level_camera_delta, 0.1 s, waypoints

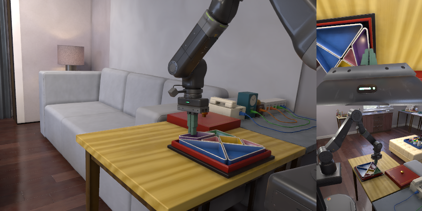R 139 262 843, 7 99 -7, -61 10 78, 2. Base. Camera 1114, 1 20 98, 100 -6 0

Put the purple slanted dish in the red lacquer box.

R501507500500500500512 B500499500
